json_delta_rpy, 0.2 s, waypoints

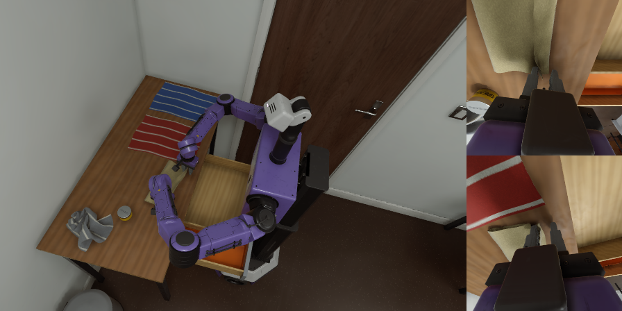R 428 -47 143, 0 0 -100, -98 19 0, 26. L 474 167 145, -1 0 -100, -98 19 1, 26. Base. Camera 215 655 1365, 1 -58 -82, -97 -21 14

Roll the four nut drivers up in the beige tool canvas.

{"right": {"position": {"x": 7.1, "y": -1.9, "z": -0.1}, "rotation": {"roll": 0.7, "pitch": 0.0, "yaw": -0.5}, "grip": 0.15}, "left": {"position": {"x": 7.4, "y": -1.6, "z": 0.4}, "rotation": {"roll": 0.3, "pitch": -0.5, "yaw": 0.0}, "grip": 0.15}, "base": {"forward": -0.2, "left": 0.0, "turn_left": 0.0}}
